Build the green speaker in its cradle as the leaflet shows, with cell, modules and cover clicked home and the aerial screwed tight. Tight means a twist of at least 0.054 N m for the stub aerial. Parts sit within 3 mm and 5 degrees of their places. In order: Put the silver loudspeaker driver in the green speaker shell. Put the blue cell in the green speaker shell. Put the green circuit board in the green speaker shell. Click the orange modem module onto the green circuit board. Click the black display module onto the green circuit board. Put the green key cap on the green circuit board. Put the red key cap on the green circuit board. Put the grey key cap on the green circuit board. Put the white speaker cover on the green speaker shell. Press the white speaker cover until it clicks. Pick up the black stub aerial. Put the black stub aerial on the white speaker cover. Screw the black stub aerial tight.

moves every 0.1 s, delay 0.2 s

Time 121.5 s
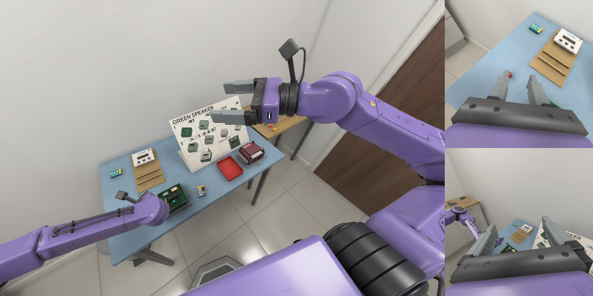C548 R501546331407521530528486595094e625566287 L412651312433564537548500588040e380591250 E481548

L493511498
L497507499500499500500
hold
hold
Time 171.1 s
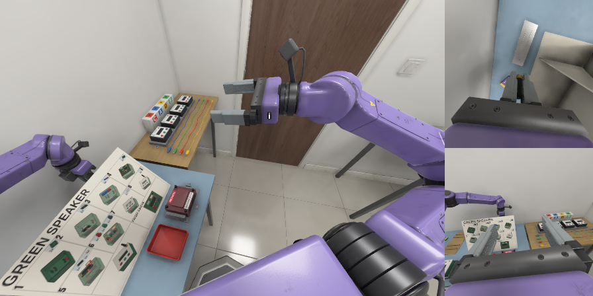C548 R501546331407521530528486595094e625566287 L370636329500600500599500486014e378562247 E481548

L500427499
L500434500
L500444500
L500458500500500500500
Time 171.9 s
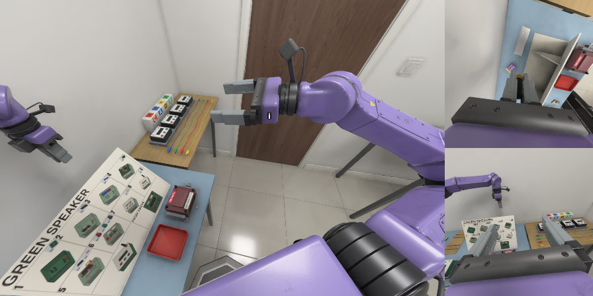C548 R501546331407521530528486595094e625566287 L370598328500600500599500486014e382546245 E481548

hold
hold
B499500501
B494500503
B484500508
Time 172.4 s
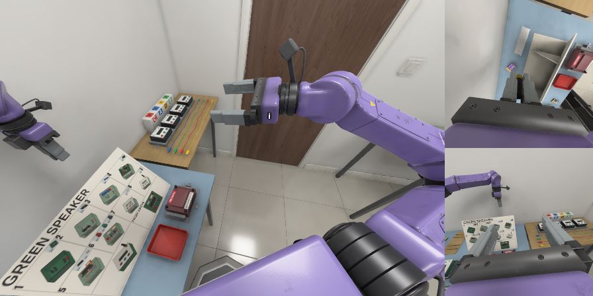C548 R501546331407521530528486595094e625566287 L370596328500600500599500486014e382546245 E481548

B471500511
B459500511
B450500513
B442500520
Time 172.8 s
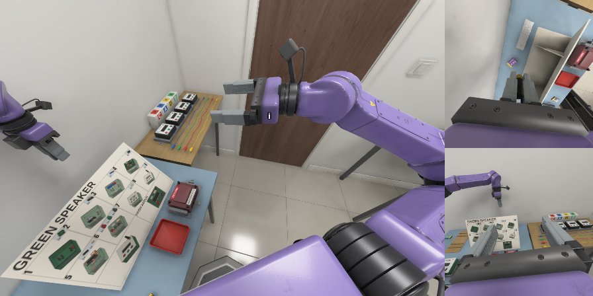C548 R501546330407521530528487595094e625566284 L370597328500600499599500486014e383545243 E481548

B436500524
R500500500 L500500499 B433500527
B432500529
B433500530
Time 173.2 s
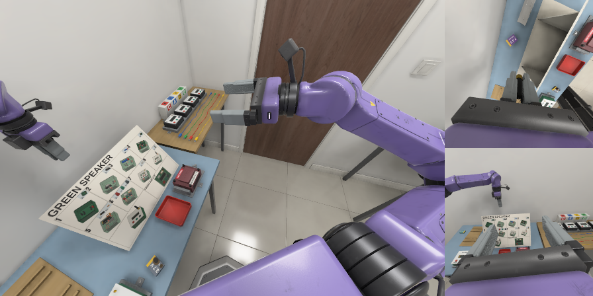C548 R501546331407521530528486595094e625566286 L370596328500600500599500486014e382546245 E481548

B436500530
B442500529
B449500526
B459500522
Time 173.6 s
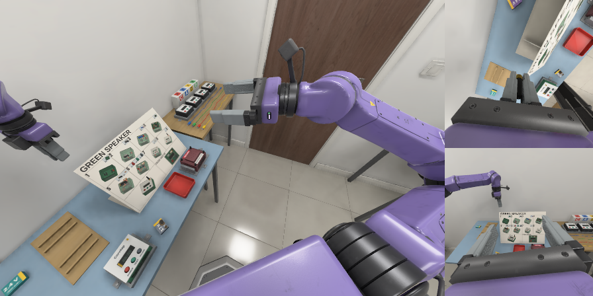C548 R501546331407521530528486595094e625566286 L370596328500600500599500486014e383546242 E481548

B470501516
L500502504 B482501510
hold
hold
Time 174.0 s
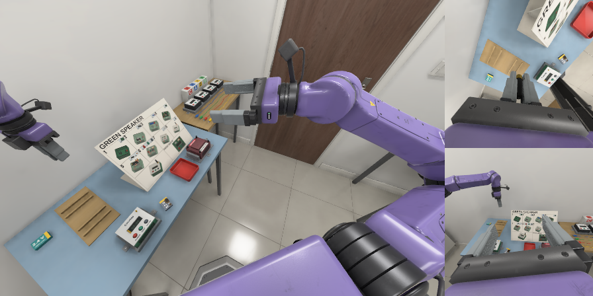C548 R501546331407521530528486595094e625566288 L370596328500600501599500486014e382546246 E481548

hold
hold
hold
L500498497
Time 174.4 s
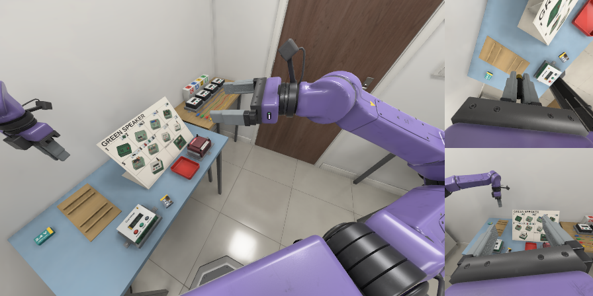C548 R501546330407521530528486595094e625566286 L370596328500600500599500486014e382546245 E481548

hold
hold
hold
hold
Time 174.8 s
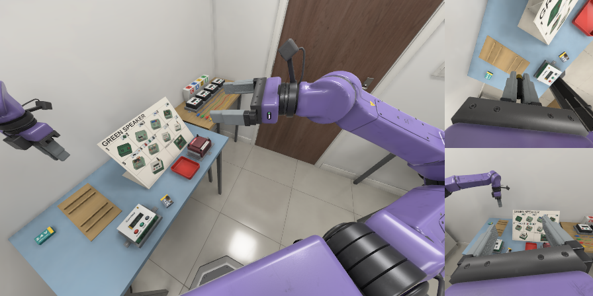C548 R501546331407521530528486595094e625566287 L370596328500600500599500486014e382546246 E481548

hold
L506506497500497500500 B500500500
L513513494500494500500
L522525491500490500500
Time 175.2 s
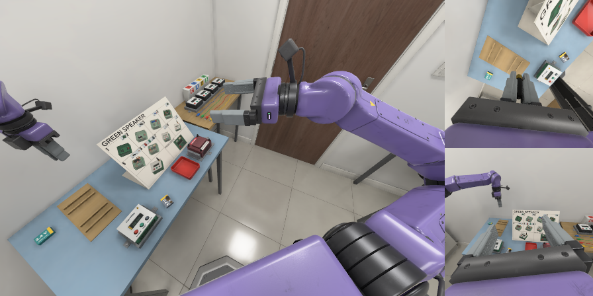C548 R501546331407521530528486595094e625566287 L370596328500600500599500486014e382546245 E481548

L530533487500486500500
L537542484500482500500
L543547481500479500500
L547551480500478499500
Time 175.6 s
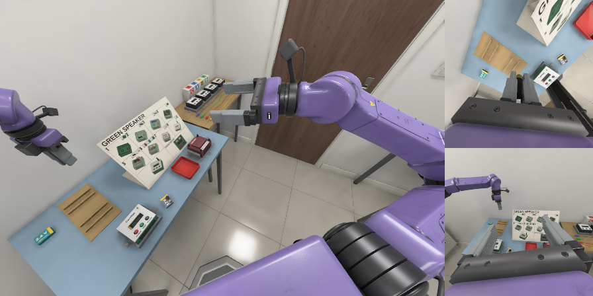C548 R501546331407521530528486595094e625566286 L375602326500600500600500494014e380548242 E481548

L549553480500477499500
L549553479500477499500
L549554479500476500500
L548553479500477500500
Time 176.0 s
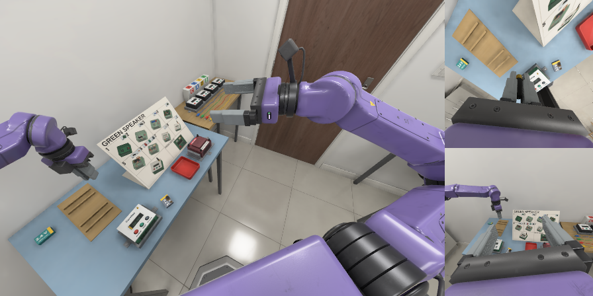C548 R501546331407521530528486595094e625566287 L390619320500600500598500519014e376554238 E481548

L546552480500478500500
L540550483501481499500
L533547486501484499500
L525540489500488499500
